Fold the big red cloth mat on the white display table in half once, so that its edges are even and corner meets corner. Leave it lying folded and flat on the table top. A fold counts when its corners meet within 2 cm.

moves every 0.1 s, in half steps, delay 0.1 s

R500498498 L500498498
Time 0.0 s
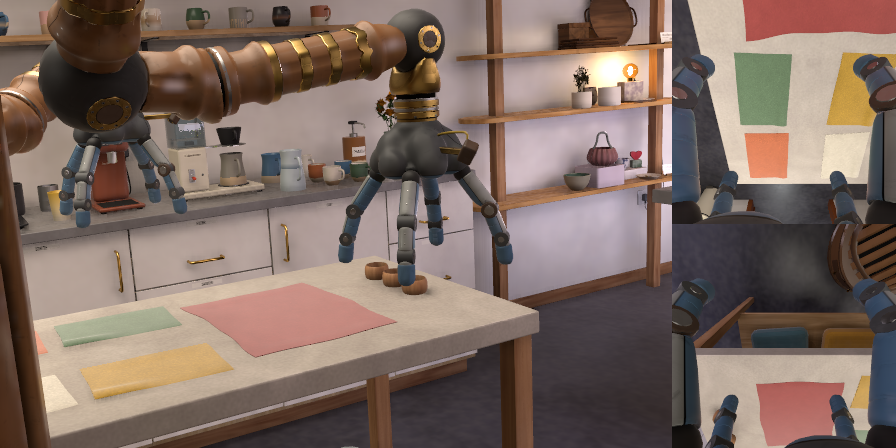C511 R525563507500600500404500530196t500390679i609500679m500609679r391500679e436498453 L406550573500600500595500470195t500610679i610500679m500390679r390500679e381514477

R500504498 L500504498
R500520496e505518505 L500518498e501514504
R500534496e503534504 L500534496e501532504
R500542498e503542504 L500540496e501540504
R500536500e503538504 L500536498e501538506
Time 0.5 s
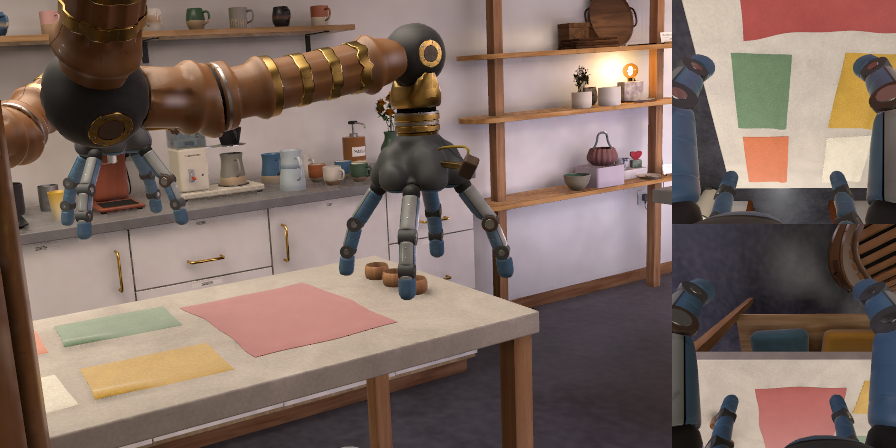C511 R525568507500600500404500530196t500390679i609500679m500609679r391500679e436502453 L406556573500600500595500470195t500610679i610500679m500390679r390500679e381517477

R500526498e503530506 L500524498e501528506
hold
L500498496
L500498496
hold
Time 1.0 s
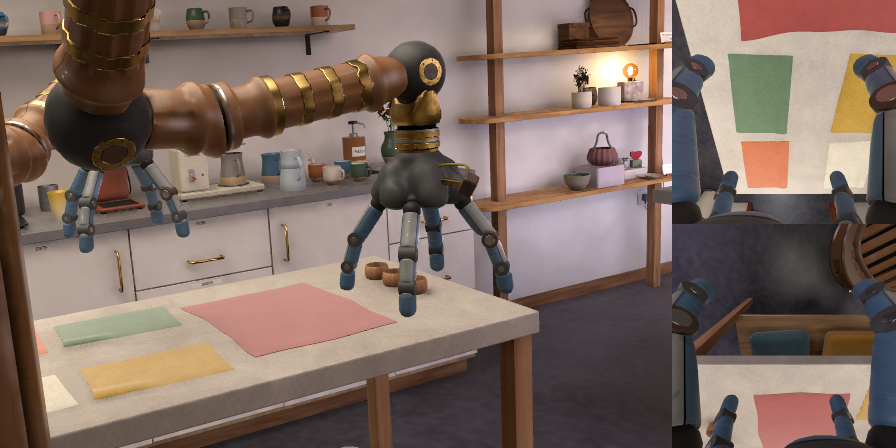C511 R525573507500600500404500530196t500390679i609500679m500609679r391500679e436508453 L406560573500600500595500470195t500610679i610500679m500390679r390500679e381524477

hold
hold
R502498500
R503496504502500500500
R503492512504502499500
R504490521506502499500e511502505
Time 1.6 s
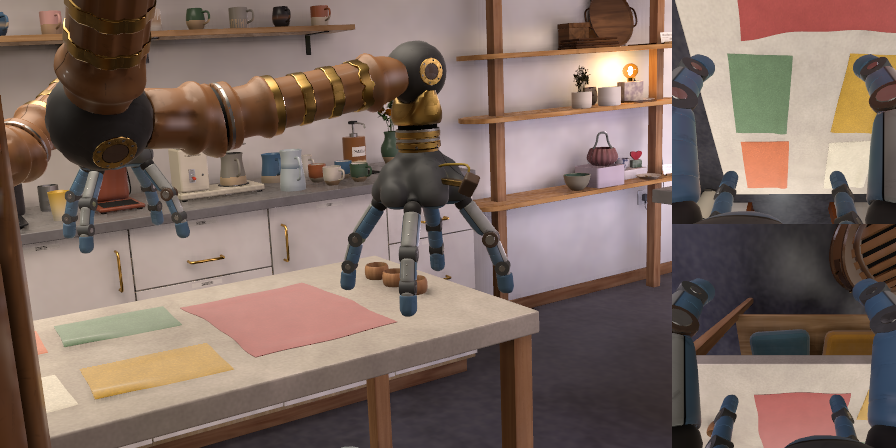C511 R526573508500600500404500530196t500390679i609500679m500609679r391500679e436508454 L406560573500600500595500470195t500610679i610500679m500390679r390500679e381524477

R505488527506502499500e517504506
R506486533508504499500e519502508
R505482543510504499500e519500510
R509478545510504499500e521500511
R506476551512504499500e523500511
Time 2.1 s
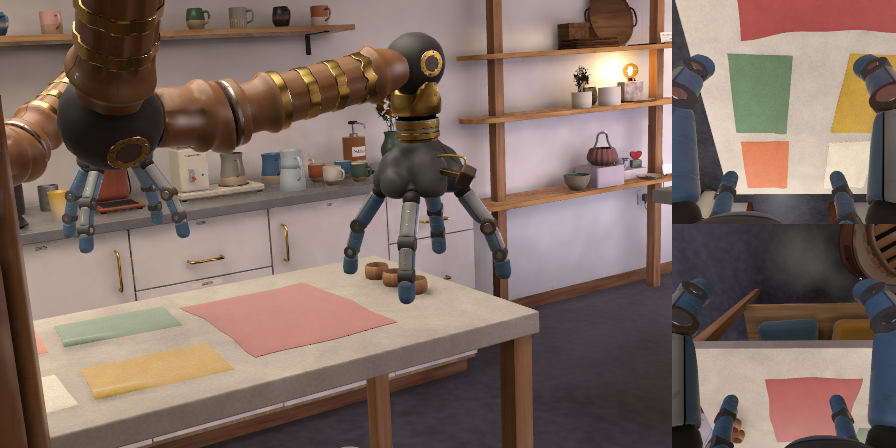C511 R527569517501600506405499532196t500390679i609500679m500609679r391500679e439508455 L406560573500600500595500470195t500610679i610500679m500390679r390500679e381524477

R505474555512504499500e525502511
R505470559514506498500e525502511
R502468563516506500500e527502511
R498468566516506500500e531502510
R498468566516506502500e533502510
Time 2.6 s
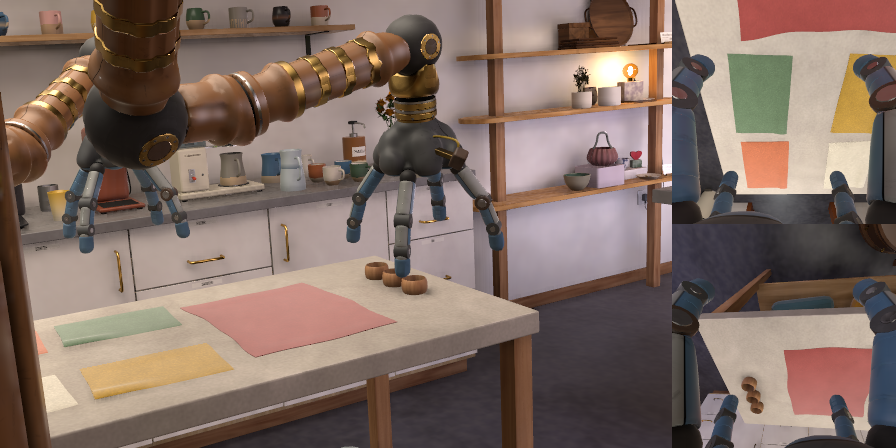C511 R528562534503598517407496537196t500390679i609500679m500609679r391500679e445509457 L406560573500600500595500470195t500610679i610500679m500390679r390500679e381524477

R494466568516506502500e533502512
R490466567516504504500e535504510
R486468567516504504500e537504509
R482470564513506506500e537504507
R476472562513506506500e539504507
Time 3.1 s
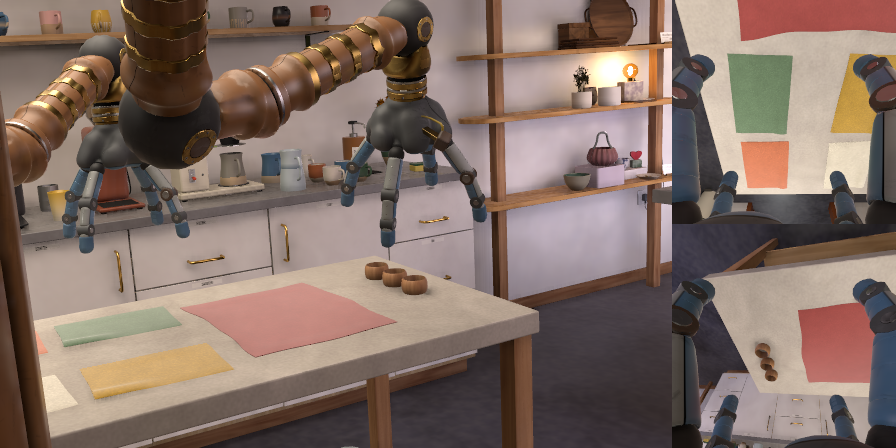C511 R526553554502596529409489541196t500390679i609500679m500609679r391500679e454510460 L406560573500600500595500470195t500610679i610500679m500390679r390500679e381524477

R473476559513506508500e540504505
R469484555511504509500e540504505
R466490548509504509500e540504503
R461496541507506511500e540504501
R457502535504506513500e540504501
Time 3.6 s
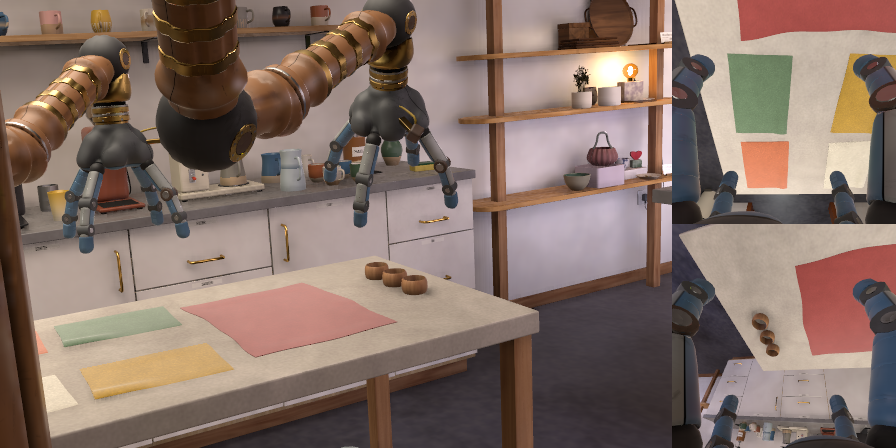C511 R518548570498593536413480545196t500390679i609500679m500609679r391500679e464511461 L406560573500600500595500470195t500610679i610500679m500390679r390500679e381524477

R456510529503504512500e542506499
R455516523500504514500e542506499
R454522516498506514500e540504499
R456526511496506514500e538502499
R461526505495506511500e538500501
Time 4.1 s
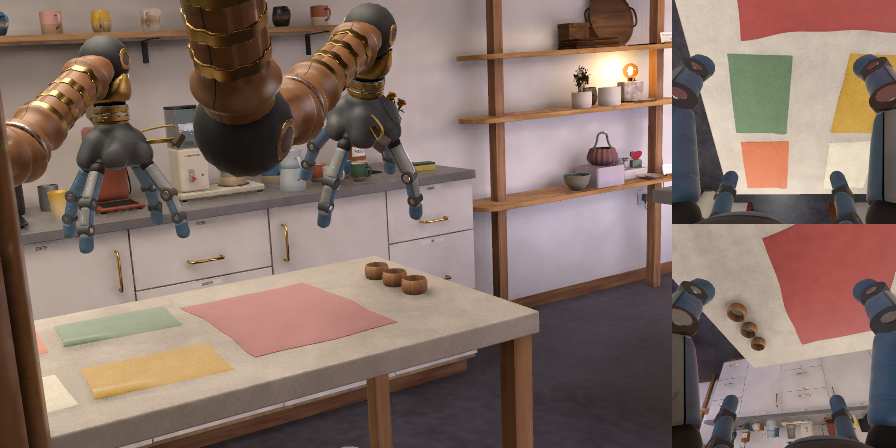C511 R505551579490593536418471550196t500390679i609500679m500609679r391500679e474513459 L406560573500600500595500470195t500610679i610500679m500390679r390500679e381524477

R468524502493506509500e540496503
R474520501493504507500e539494507
R482516500493504505500e539492509
R490514499494502503500e539488511
R496512498494502501500e539486511
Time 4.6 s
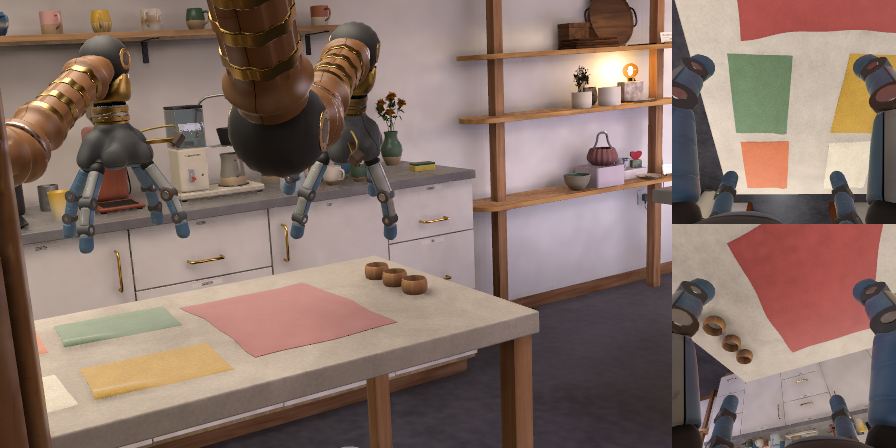C511 R497558580485594530423470556196t500390679i609500679m500609679r391500679e484514459 L406560573500600500595500470195t500610679i610500679m500390679r390500679e381524477

R503512494492502499500e539484511
R507512493492502499500e539484511
R511516489492504499500e539484511
R514520486490504497500e537486509
R518520482490504497500e535486508
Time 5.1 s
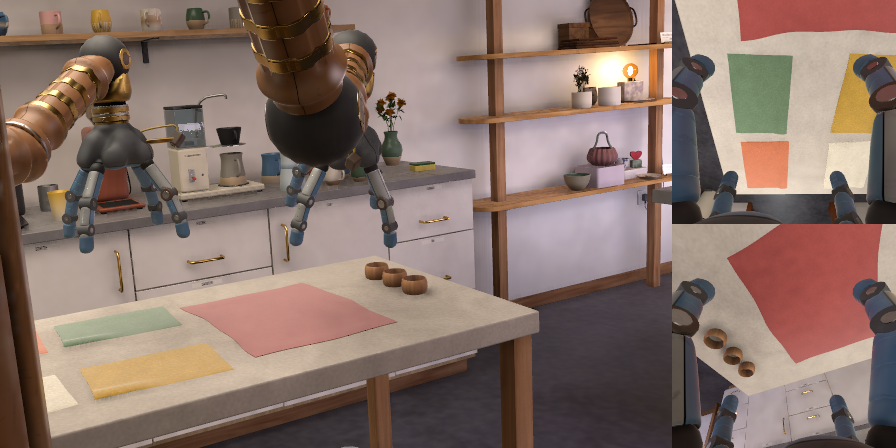C511 R497563579487596523425475561196t500390679i609500679m500609679r391500679e494511460 L406560573500600500595500470195t500610679i610500679m500390679r390500679e381524477

R521522480490504497500e535486506
R521524478491504495500e533484506
R523526477491504495500e532486504
R525526475490506497500e530486506
R523526475490506497500e528488505
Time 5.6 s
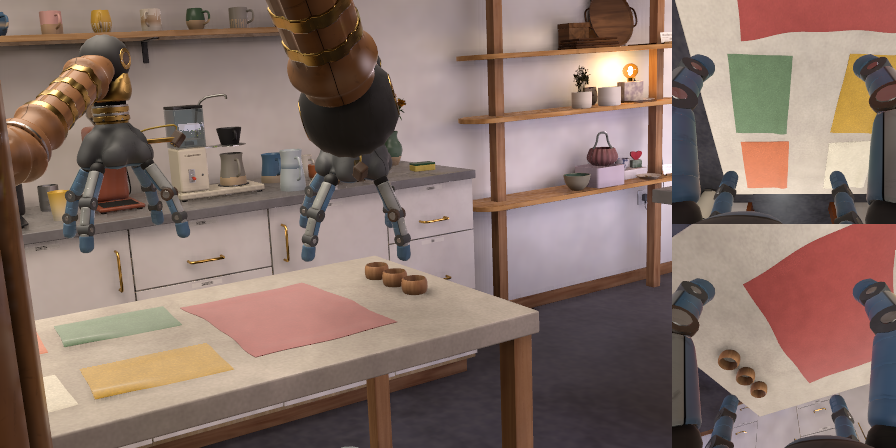C511 R503570574493599514426485566196t500390679i609500679m500609679r391500679e503509459 L406560573500600500595500470195t500610679i610500679m500390679r390500679e381524477

R523522475490504497500e526486505
R523522475492504497500e524488503
R523522475493506495500e522488503
R521522474493506495500e518488504
R519518476492504497500e515488506
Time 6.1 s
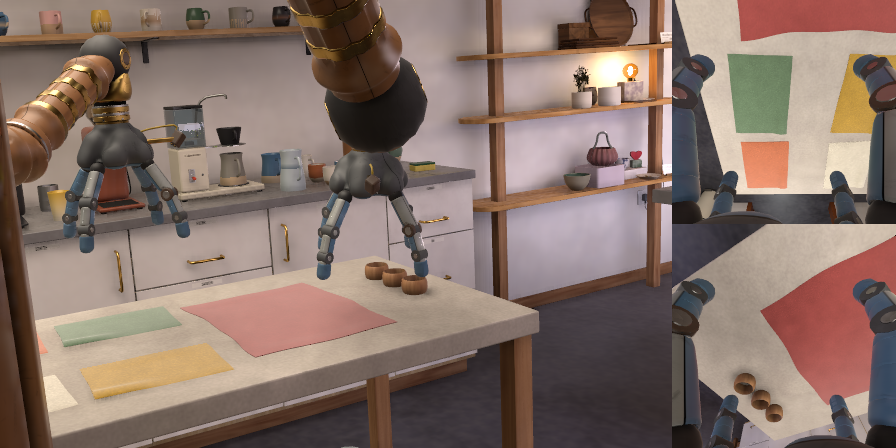C511 R510577567497600506430493571196t500390679i609500679m500609679r391500679e510508458 L406560573500600500595500470195t500610679i610500679m500390679r390500679e381524477

R519514480494502497500e513488506
R514512484496502498500e511490505
R512510485496504500500e509490507
R510508487496502500500e507490509
R507502491
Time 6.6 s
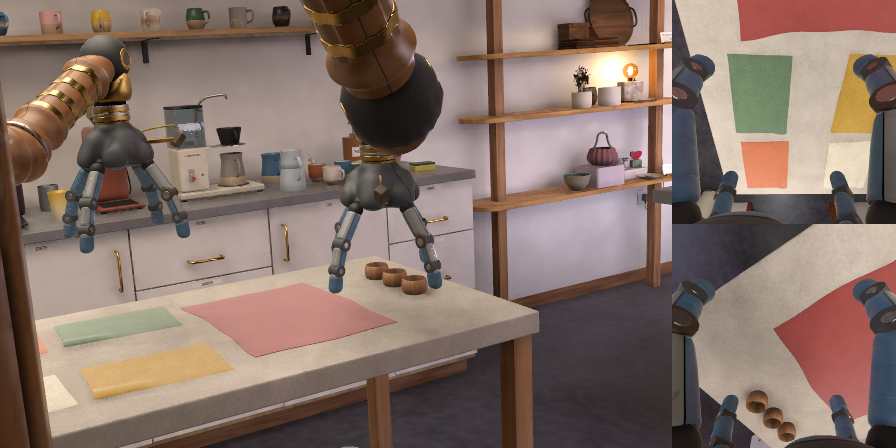C511 R515582562499600501432499573196t500390679i609500679m500609679r391500679e513508456 L406560573500600500595500470195t500610679i610500679m500390679r390500679e381524477

R503500492
hold
R498498498500502498500
hold
R498498498500500500500
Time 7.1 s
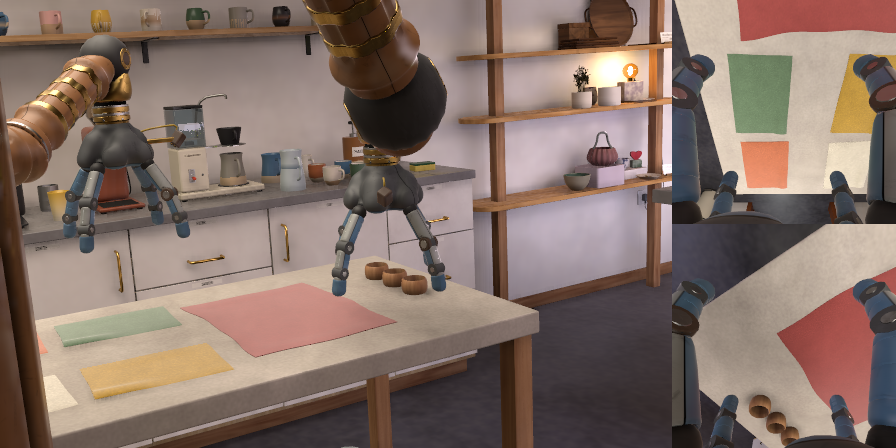C511 R516583561500600500432500574196t500390679i609500679m500609679r391500679e514508456 L406560573500600500595500470195t500610679i610500679m500390679r390500679e381524477

hold
Li507500497r493500497
Li520500491r481500491
Li526500487r474500487
Li523500487r477500487
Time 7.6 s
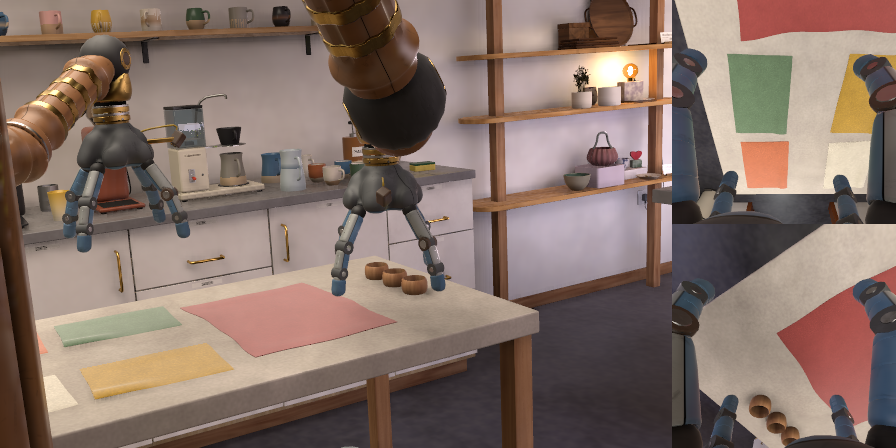C511 R516583561500600500433500574196t500390679i609500679m500609679r391500679e514508456 L406560573500600500595500470195t500610679i622500674m500390679r379500674e381524477

Li516500489r484500489
Li510500492r488500490
Li506500494r492500493
Li504500496
Ri501500500r499500500 Li503500497
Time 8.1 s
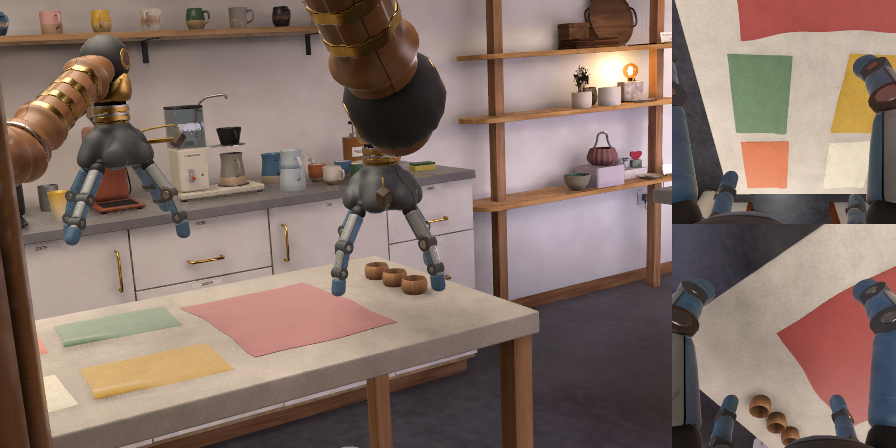C511 R516583561500600500432500574196t500390679i609500679m500609679r391500679e514508456 L406560573500600500595500470195t500610679i643500661m500390679r355500658e381524477

Ri507500497r493500497
Ri517500492r483500492
Ri526500486r474500486 Li505500496
Ri529500482r471500482
hold
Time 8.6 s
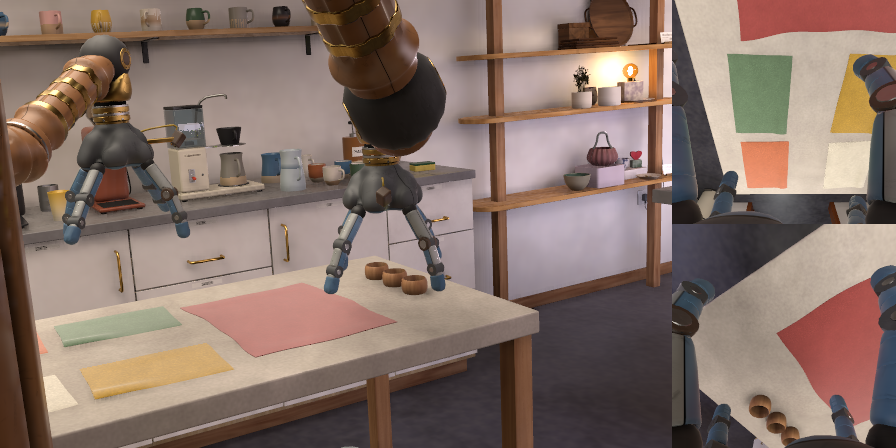C511 R516583561500600500432500574196t500390679i630500669m500609679r370500669e514508456 L406560573500600500595500470195t500610679i644500659m500390679r354500657e381524477

Ri511500491r489500491 Li501500499
hold
Ri502500498r498500498
Rt500503500m500497500 L503498494t500496500m500503500
Rt500509500m500491500 L512502485500504500500t500491500m500509500e513500494
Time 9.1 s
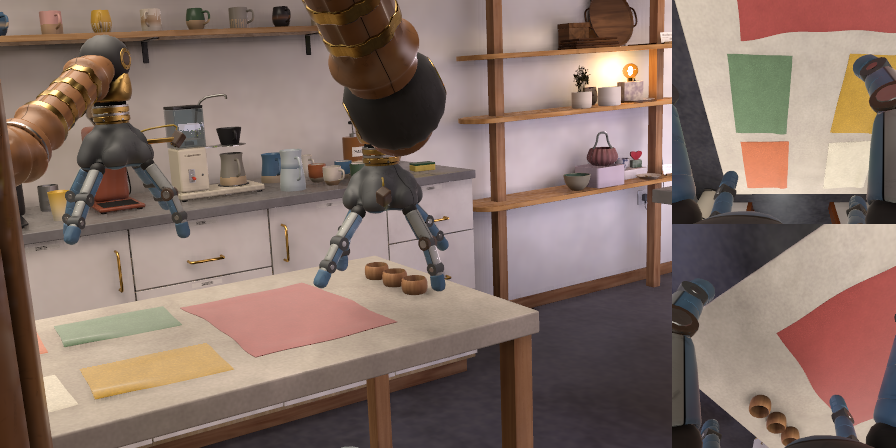C511 R516583561500600500432500574196t500390679i645500658m500609679r355500658e514508456 L406560573500600500596500470195t500610679i646500657m500390679r354500657e381524477

R500500496t500512500m500488500 L524504473500508500500t500488500m500512500e535504480
R500502496t500510500m500489500 L537506462500512500500t500490500m500511500e550506468
R500502496t500507500m500489500 L544508455500514500500t500493500m500511500e547506463
R500502498t500505500m500489500 L548510452500514502500t500495500m500511500e535506464
R498502498t500505500m500489500 L551512448500514502500t500495500m500511500e522508466
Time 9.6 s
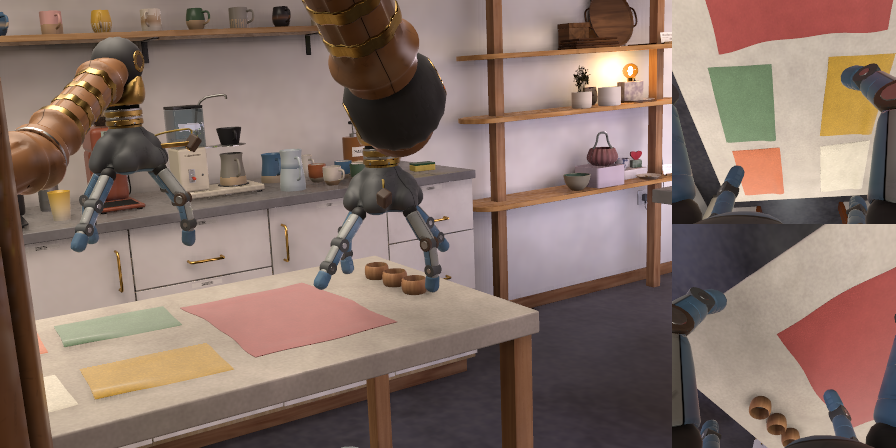C511 R516584561500600500433500574168t500405679i646500657m500593679r354500657e514508456 L415562564501600500592499461168t500595679i646500657m500407679r354500657e389526470

R498502498t500506500m500489500 L551514448500516500500t500494500m500511500e514510469
R498502498t500508500m500489500 L553514448500516500500t500493500m500511500
R498502498t500508500m500489500 L555514448500516500500t500492500m500511500
Rt500508500m500489500 L556516451500516500500t500492500m500511500
R498502498t500508500m500489500 L556518451498516500500t500492500m500512500
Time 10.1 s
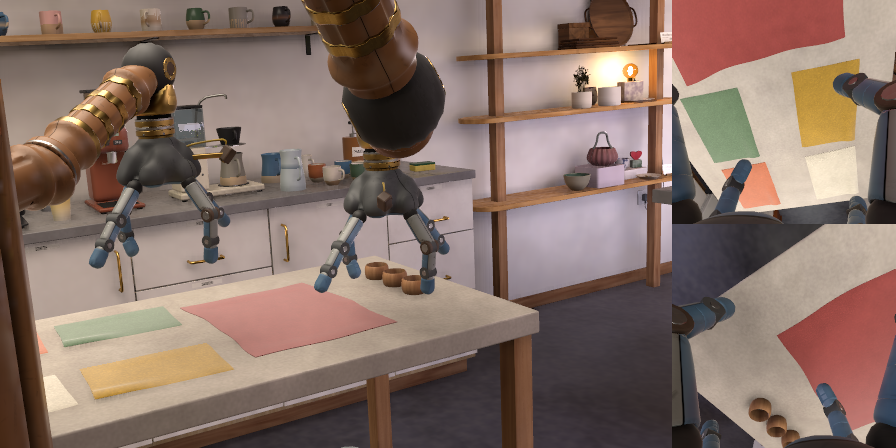C511 R516585561500600500432500574141t500416679i646500657m500576679r354500657e514508456 L430566550500600501585501448141t500584679i646500657m500424679r354500657e392530459

R498502498t500508500m500488500 L556518453498516500500t500492500m500512500
R498502498t500508500m500488500 L556520455500518498500t500492500m500512500
R498502498t500508500m500488500 L558524457500518498500t500492500m500512500
R499502496t500509500m500488500 L557526461500516500500t500492500m500512500
R499502496t500511500m500487500 L561528465500516500500t500489500m500512500
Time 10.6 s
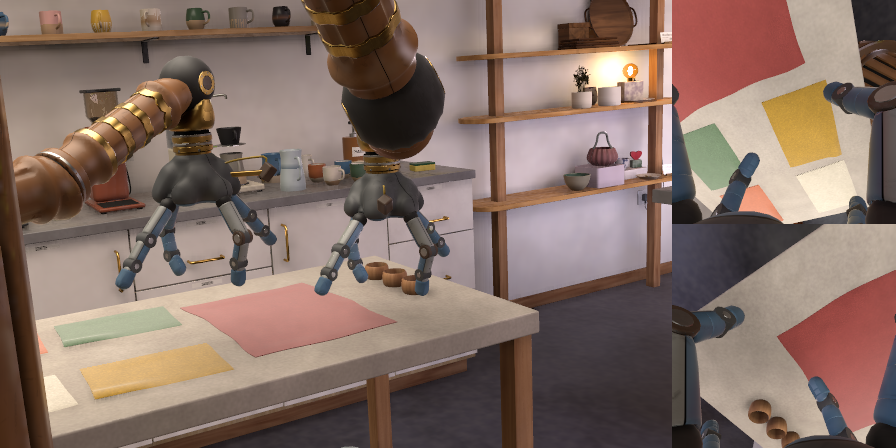C511 R516586561500600500432500574111t500428679i646500657m500559679r354500657e513508456 L446572538499600500576501435111t500572679i646500657m500441679r354500657e392531453

R498504498498498500500t500512500m500487500 L560532471500516498500t500488500m500513500
Rt500512500m500487500 L559536477500514498500t500488500m500513500
R496500498500500500500t500513500m500487500 L556538489500510498500t500487500m500513500
R497502496t500513500m500487500 L549538498t500487500m500513500
Rt500513499m500494499 L536532504t500487500m500506500
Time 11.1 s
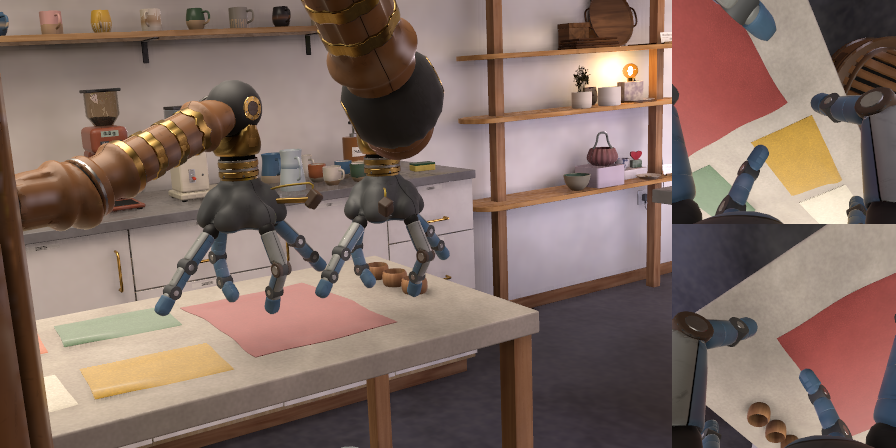C511 R516587561500600499432500573074t500447679i646500657m500540679r354500657e513508457 L463583533499600500567501426074t500553679i646500657m500460679r354500657e397530452

Rt500513499m500494499 L525526509t500487500m500506500
R496498498t500513500 L513516510t500487500
Rt500505500m500499500 Lt500497499m500506498r501500501
Rt500505498i497500503m500488496r503500503 Lt500489495i496500503m500518492r505500504
Rt500502500i500500501m500499500r500500501 Lt500496500i499500500m500501500r499500500
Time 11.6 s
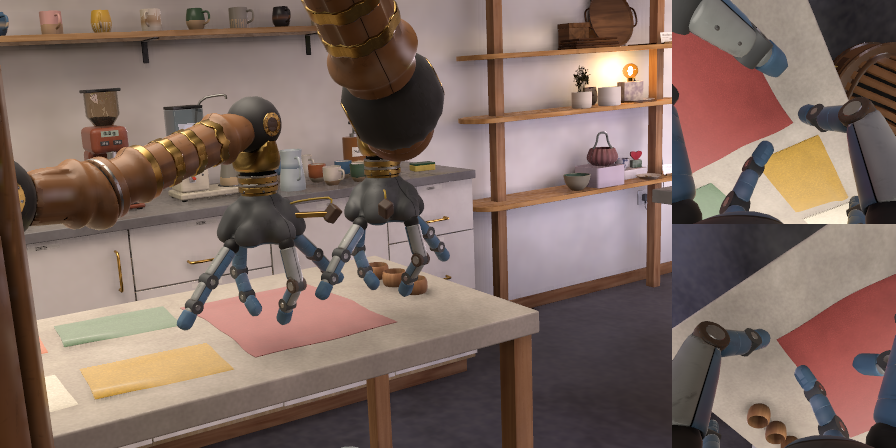C511 R516588561500600499432500573050t500464679i646500657m500533679r354500657e513508456 L468588535499600500567501426049t500537679i646500657m500469678r354500658e401528455

Rt500506498i499500501m500493497r501500501 Lt500491498i498500502m500508497r502500502
Rt500514495i495500504m500484492r505500504 Lt500487495i494500505m500515492r506500505
Rt500501501i501500499m500504502r500500499 Lt500501500i502500499m500496501r499500499
R496496498t500502499i502500498m500497499r498500498 L496498498t500505503m500489505
Rt500493504i507500494m500513506r493500493 Lm500484507
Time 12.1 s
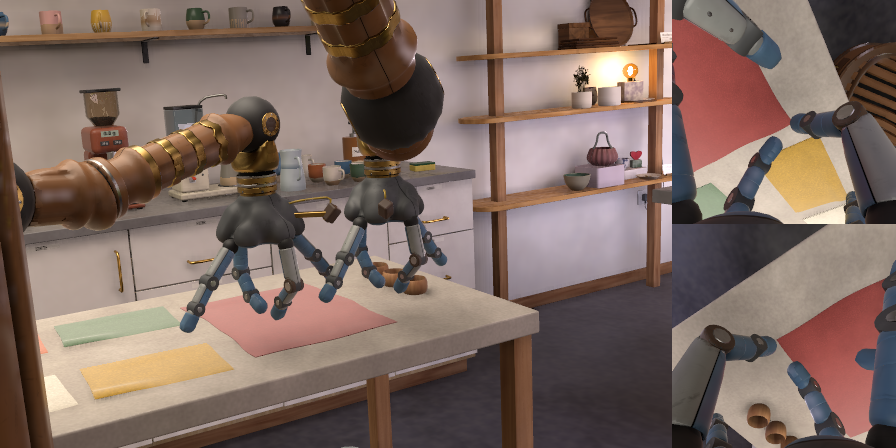C511 R516588561500600499432500573031t500472676i640500663m500523675r361500664e513508456 L468588535500600501567501426026t500526675i643500660m500480674r358500661e400528455

Lt500503502
hold
Rm500503501
R496500500 L496500501
R491510509 L491512509
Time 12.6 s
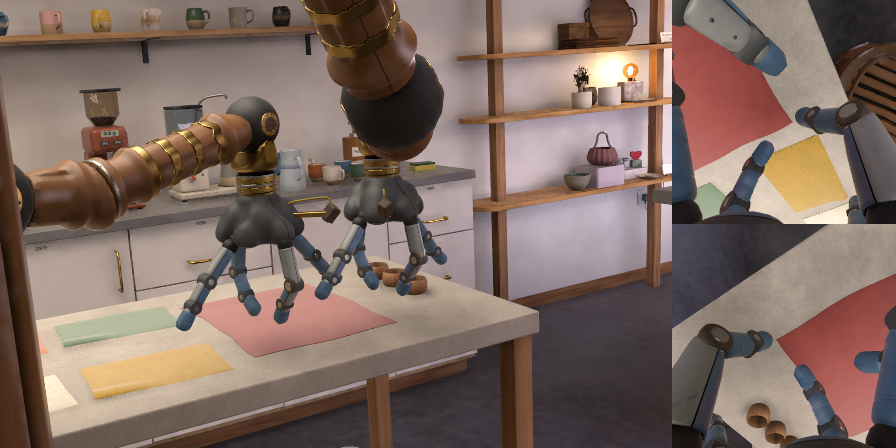C511 R516587561500600499432500573045t500468679i646500658m500532679r360500663e513508456 L467588535500600501567501426044t500532679i645500659m500468679r355500658e400528454

R484524516 L486524516
R481538520 L483538520
R484544516 L484544518
R491538509 L489540511
R496528501 L494530503
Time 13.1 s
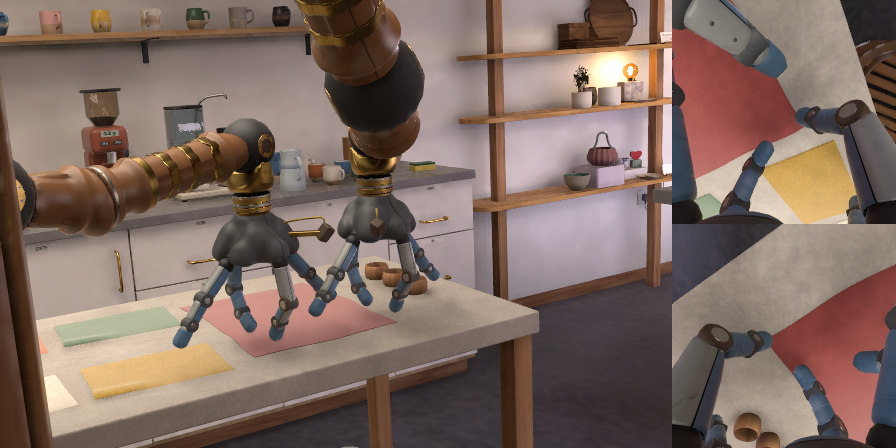C511 R512597565500600499432501573045t500468679i646500658m500532679r360500663e509504463 L464597539500600500567500426044t500532679i645500659m500468679r355500658e400528456

R496518498 L496520498
R499512496 L498514498
R499508496 L498510498
R498506498 L498508498
hold
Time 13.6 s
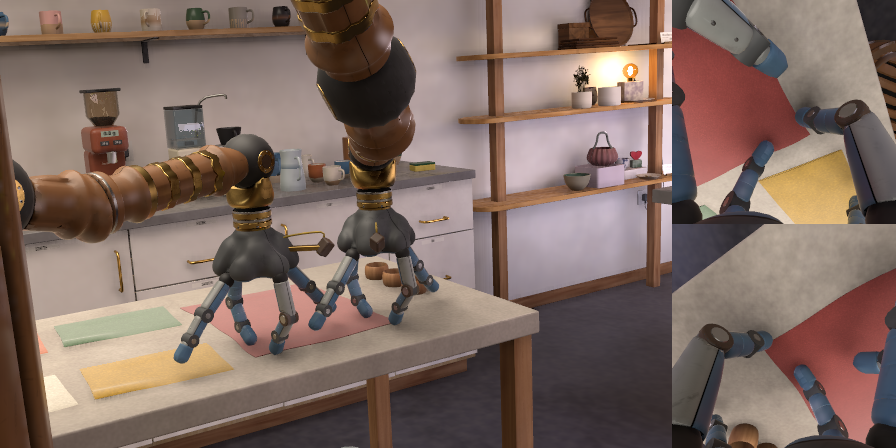C511 R512601566500600500432500573044t500468679i646500658m500531678r360500663e507502465 L464602540500600501567501426044t500532679i645500659m500468679r355500658e400528457

hold
Rt500504500m500498501 Lt500497500m500502500
Rt500505500m500496501 Lt500496500m500504500
Rt500506500 Lt500496500
Rt500505500m500496501 Lt500496500m500504500
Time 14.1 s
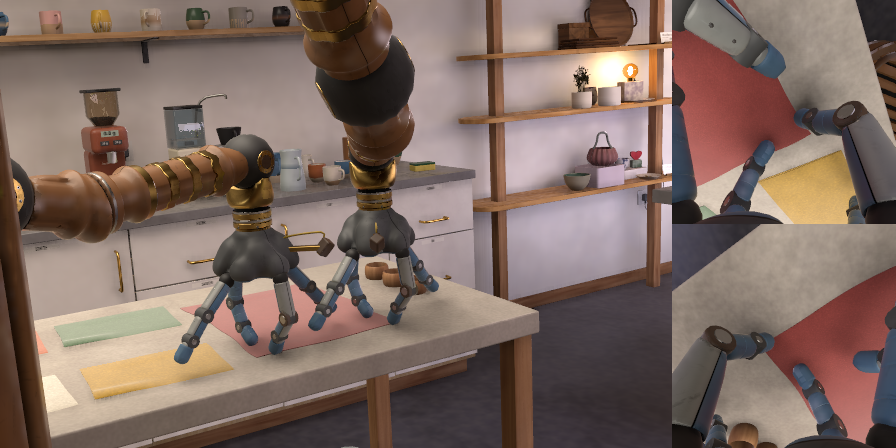C511 R512601566500600500432500573038t500471679i646500658m500528679r360500663e507502465 L464602540500600501567500426039t500529679i645500659m500470678r355500658e400528457

Rt500505500m500496500 Lt500496501m500503501
Rt500505500m500496500 Lt500496501m500503501
Rt500505500m500496500 Lt500495500m500504501
Rt500505500m500496501 Lt500494499m500505500
Rt500505500m500496501 Lt500494499m500505500
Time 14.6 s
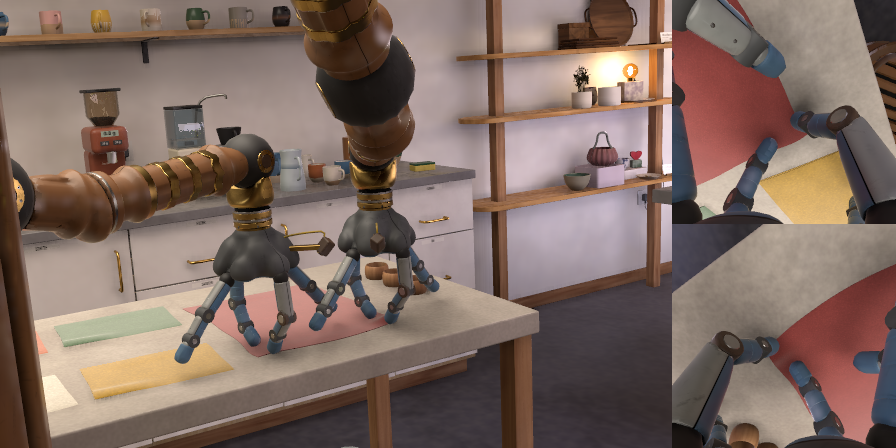C511 R512601566500600500432500573024t500479679i646500658m500522678r360500663e507502465 L465601540500600500567500426028t500523679i645500659m500476679r355500658e400528457

Rt500505500m499496501 Lt500495500m500504500
Rt500505500m499496501 Lt500496500m500504500
Rt500505500m500495500 Lt500496500m500504500
Rt500505500m500495500 L496506498t500495500m500505500
Rt500505500m500495500 Lt500495500
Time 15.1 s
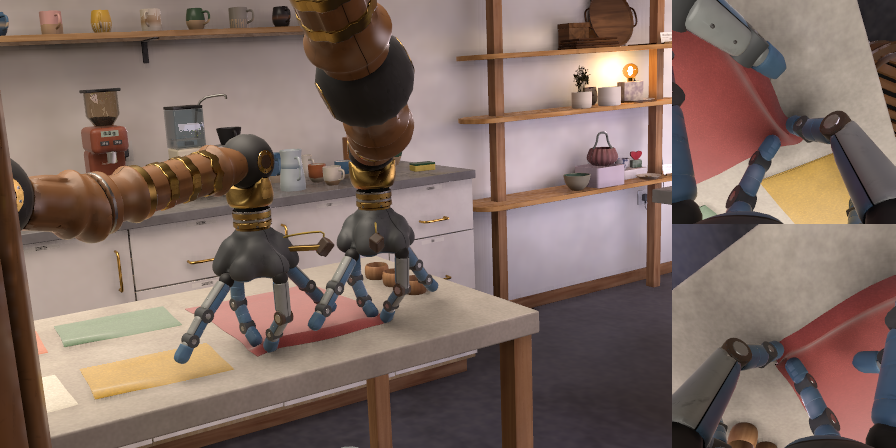C511 R512601566500600500432500573009t500487679i646500658m500515679r360500663e507502465 L464602540500600501567501426015t500516679i645500659m501481679r355500658e400528457

Rt500505500m500495500 Lt500495500m499499500
R499504496t500505500m499496500 Lt500495500
Rt500505500m499500500 Lt500496501
Rt500503498m499497498 Lt500496500
Rt500506496i498500501m499491496r496500496 Lt500495500
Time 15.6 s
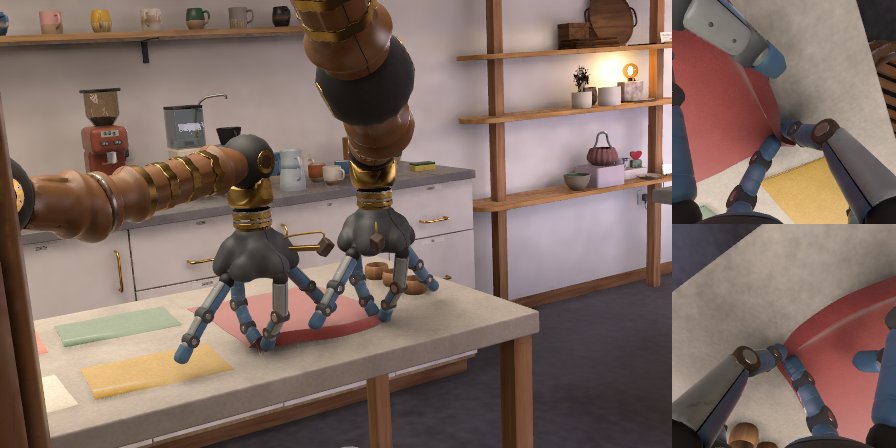C511 R512601566500600500432500573000t500492680i646500658m501512679r360500663e507502465 L464602540500600501567500426007t500508679i645500659m500481678r355500658e400528457

R499506496t500509494i494500505m499486493r501500500 L496506500t500494501
Ri492500506m499485493r504500503 Lt500495501
Ri492500506r505500504 Lt500498498i500500499m500505498r501500501
Ri492500506r504500503 Lt500496495i497500502m500511495r505500505
Ri492500506r502500502 Lt500494494i493500506m500514493r508500506
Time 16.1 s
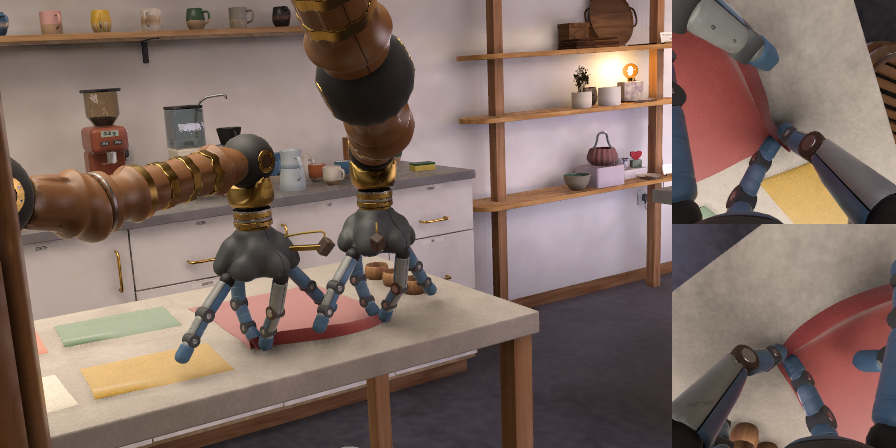C511 R512601566500600500432500573000t500492680i637500665m501510679r368500669e507502465 L465602540500600500567500426001t500502679i643500660m500482678r355500658e400528457

R499502496500502500500i492500505r502500501 L494502499i493500506m500512494r508500506
R499488494500504500500i492500505r502500501 L496488498500504500500i494500505m500511495r508500506
R499472494500506500500t500511494i492500505 L497470496500506500500i494500504r508500506
R505452489i492500505r498500499 L502452486r508500505
R513440477i491500505 L507442477i498500502r508500505
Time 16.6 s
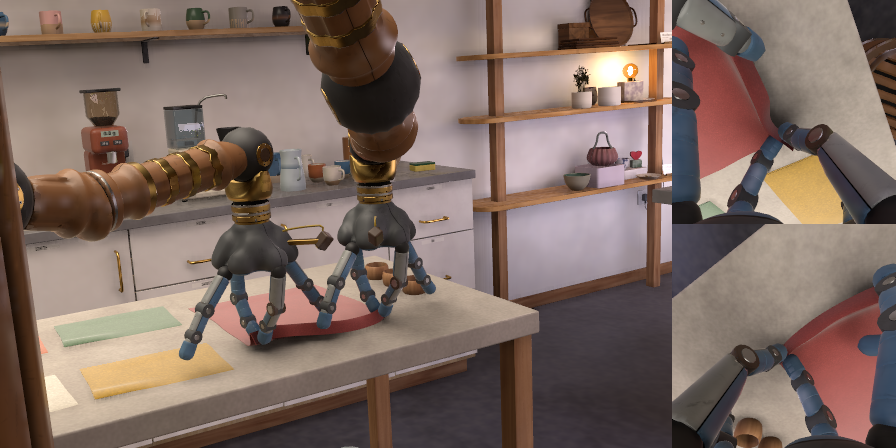C511 R513597566499600500434500575000t500492680i625500672m501510679r375500673e508504463 L464598539500600500565500424000t500504678i630500670m500484678r367500668e399528457

R518436470i494500503 L512436469r508500505
R518442470498500500500i496500502 L512442467r508500505
R510466481i497500501 L507466479i499500500r509500505
Ri497500501 Li496500502
Li495500503r505500502
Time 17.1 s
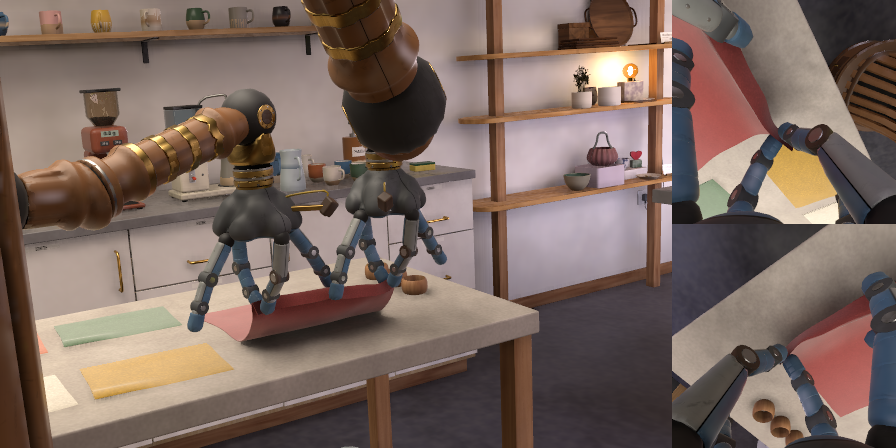C511 R517584560499600500434499575000t500492680i617500677m501511680r372500672e513509455 L467585533500600501565501424000t500504678i628500671m500484678r379500675e399529453

Li494500503r504500501
Lr503500501
R499496496
Rm499486492 L499496496i496500502
R499496496 Li496500502
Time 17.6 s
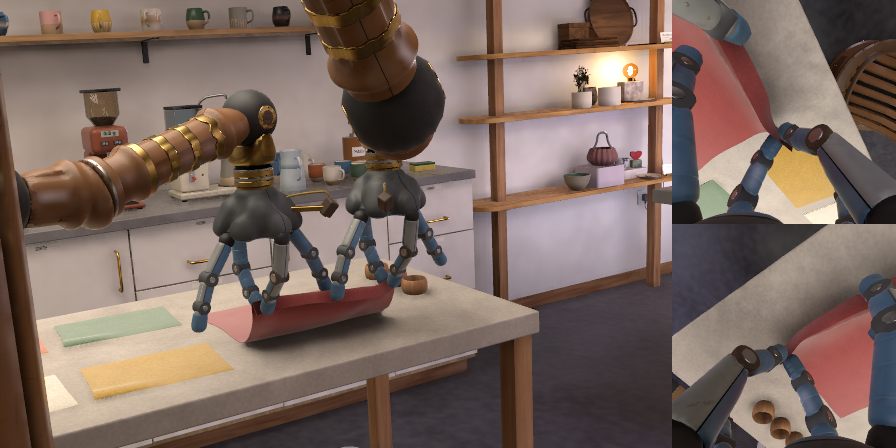C511 R517585560499600500434500575000t500492679i616500677m501511680r372500672e513509456 L467585533500600500565500424000t500504678i621500675m500485678r384500677e399529454

hold
hold
Li498500500
hold
Li499500500
hold
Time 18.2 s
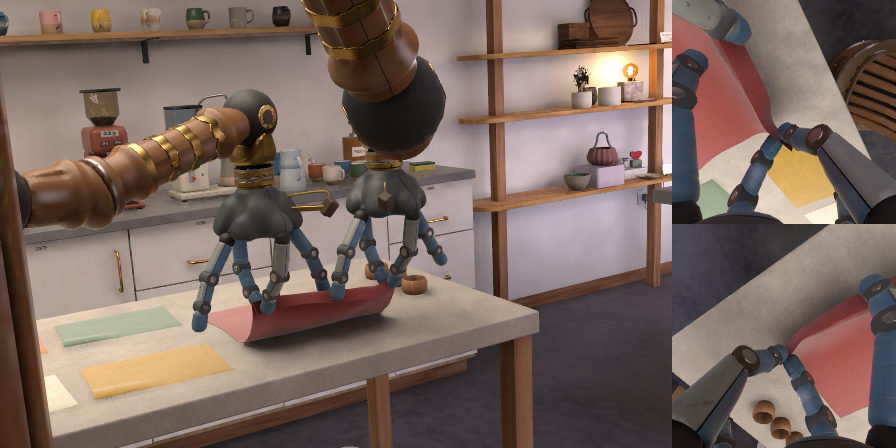C511 R517585560499600499434500575000t500493679i616500677m501511680r372500672e513509455 L467585533500600500565500424000t500504678i616500677m500485678r384500677e399529454

hold
hold
hold
hold
hold
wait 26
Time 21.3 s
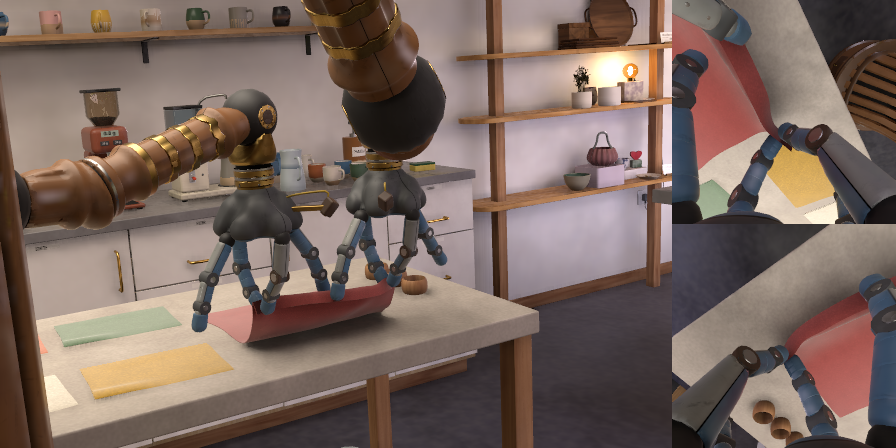C511 R517585560499600499434500575000t500494679i616500677m502512680r372500672e513509455 L467585533500600500565500424000t500504678i616500677m500485678r384500677e399529454

hold
hold
hold
hold
hold
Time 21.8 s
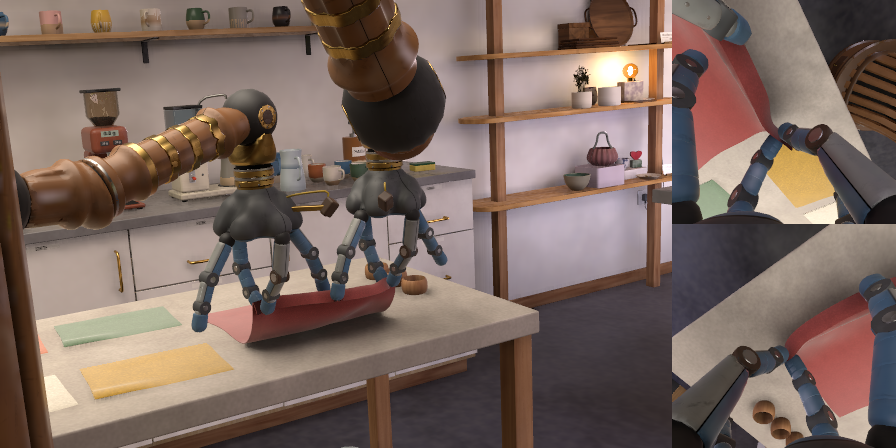C511 R517585560500600499434500575000t500495678i616500677m503513681r372500672e513509455 L467585533500600500565500424000t500504678i616500677m500485678r384500677e399529454

hold
hold
hold
hold
hold
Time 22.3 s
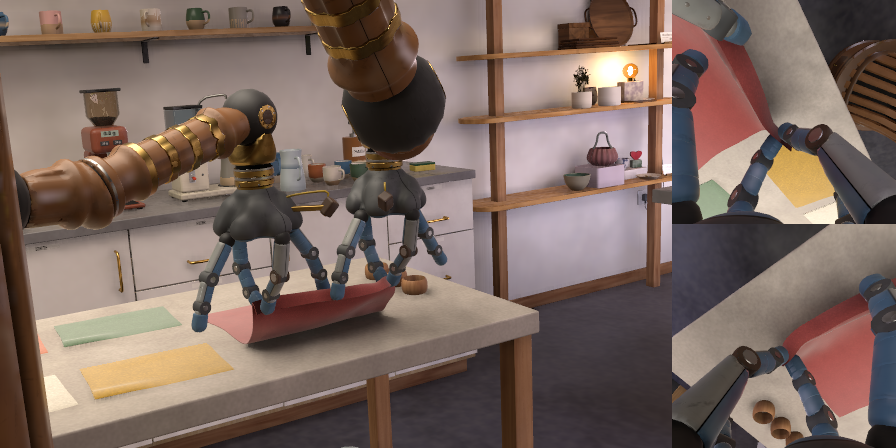C511 R517585560499600499434500575000t500495678i616500677m502513681r372500672e513509455 L467585533500600500565500424000t500504678i616500677m500485678r384500677e399529454

hold
hold
R496498498
hold
hold
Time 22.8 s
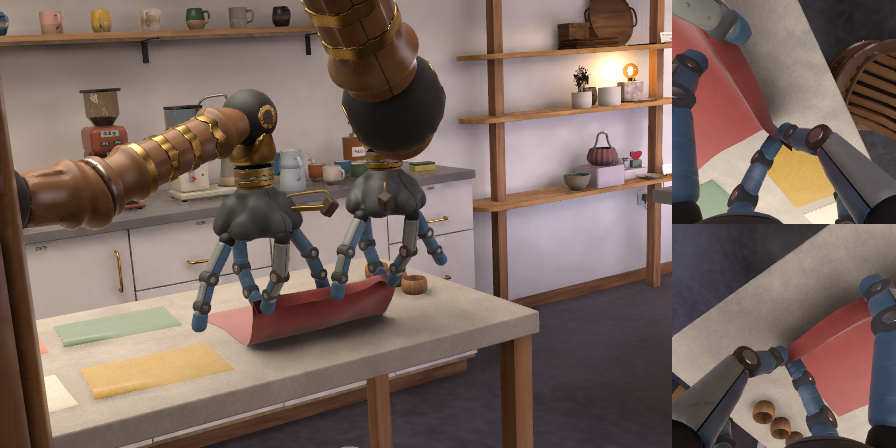C511 R517585560499600499434500575000t500495678i616500677m502513681r372500672e513509455 L467585533500600500565500424000t500504678i616500677m500485678r384500677e399529454

hold
hold
hold
hold
hold
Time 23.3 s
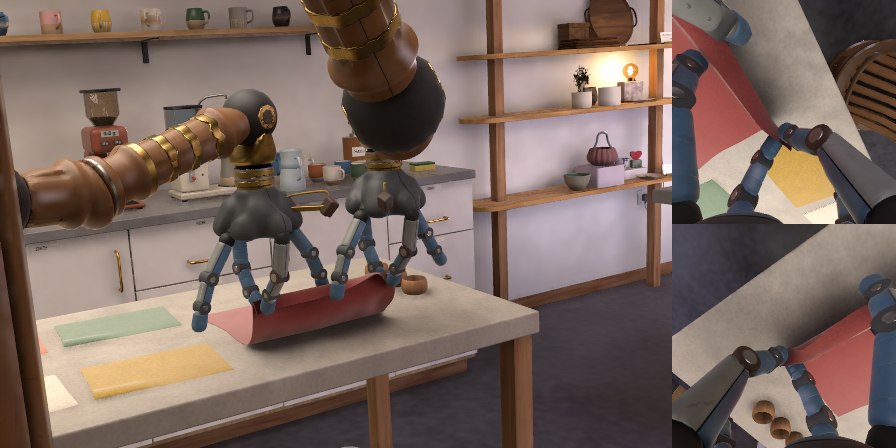C511 R517585560499600499434500575000t500494678i616500677m502513681r372500672e513509455 L467585533500600500565500424000t500504678i616500677m500485678r384500677e399529454

hold
hold
hold
hold
hold
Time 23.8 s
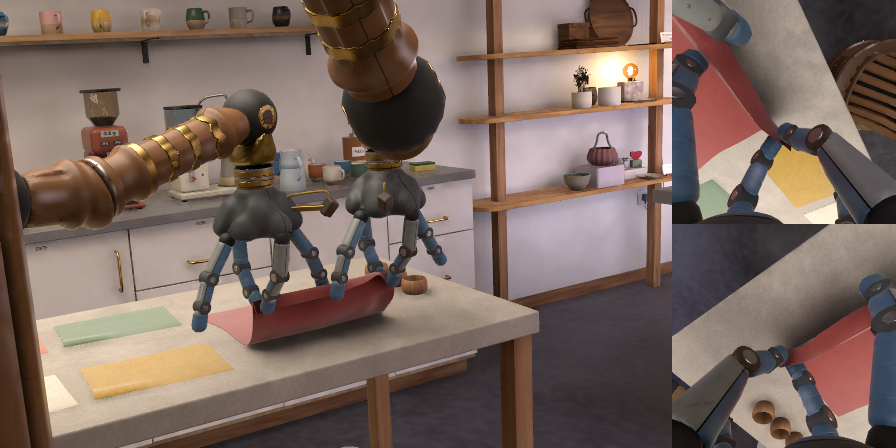C511 R517585560500600499434500575000t500494679i616500677m502513681r372500672e513509455 L467585533500600500565500424000t500504678i616500677m501485678r384500677e399529454

hold
hold
hold
hold
hold
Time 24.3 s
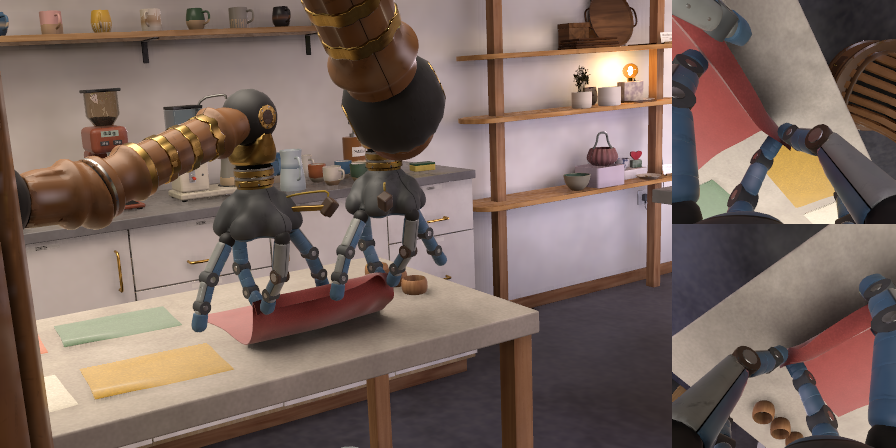C511 R517585560499600499434500575000t500494678i616500677m503513681r372500672e513509455 L467585533500600500565500424000t500503678i616500677m501485678r384500677e399529454

hold
hold
hold
hold
hold
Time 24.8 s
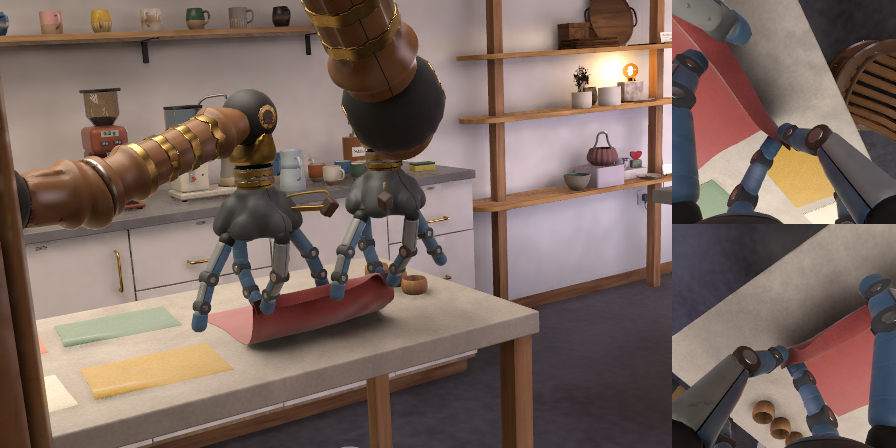C511 R517585560500600499434500575000t500494679i616500677m503513681r372500672e513509455 L467585533500600500565500424000t500503678i616500677m501484678r384500677e399529454

hold
hold
hold
hold
hold
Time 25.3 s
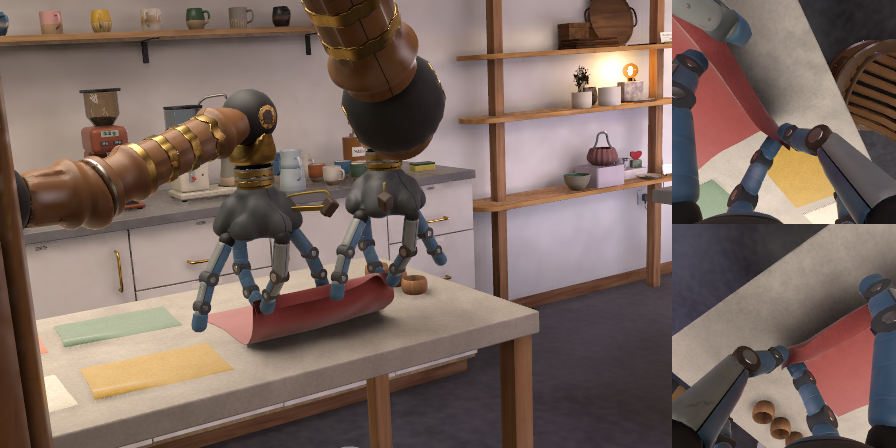C511 R517585560500600499434500575000t500494679i616500677m503513681r372500672e513509455 L467585533500600500565500424000t500503678i616500677m501484678r384500677e399529454

R506478483 L504480482
R516456468e521508476 L512458467500502500500
R521438458e526512471 L520438456
R524430455500502500500e521510474 L520432454
R516450466e514504486 L514450469
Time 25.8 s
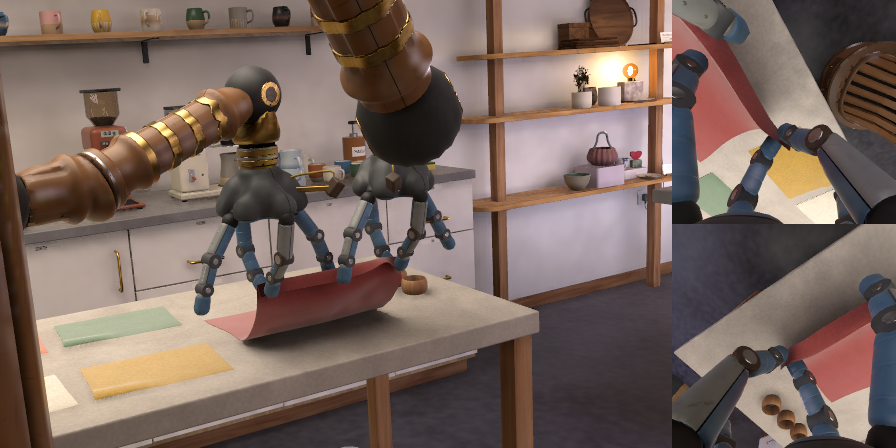C511 R520575553500600500435500576000t500494679i616500677m504513681r372500672e517512450 L471575526500600501565500424000t500503678i616500677m501484678r384500677e400529452

R506474485 L506474487
R499488494 L501488494
R500486496 L501488494
R501484492 L501486492
R501484488 L501486490
